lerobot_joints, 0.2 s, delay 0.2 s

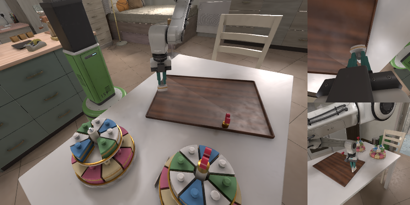R joints -72 80 133 132 -51 -67 -19, 525 45 79, 0 0 -100, -79 -61 0, 16. Torso joints 490. Base. Camera 894 -450 484, -50 56 -66, 80 60 -10
{"j1.pos": -72.1, "j2.pos": 80.4, "j3.pos": 133.4, "j4.pos": 131.9, "j5.pos": -51.3, "j6.pos": -66.6, "j7.pos": -19.4, "grip.pos": 17, "t1.pos": 490.0, "forward.pos": 0.0, "left.pos": 0.0, "turn_left.pos": 0.0}

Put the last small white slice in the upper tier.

{"j1.pos": -59.3, "j2.pos": 73.7, "j3.pos": 121.3, "j4.pos": 136.0, "j5.pos": -56.0, "j6.pos": -81.4, "j7.pos": -32.3, "grip.pos": 12, "t1.pos": 490.0, "forward.pos": 0.1, "left.pos": 0.0, "turn_left.pos": 0.0}
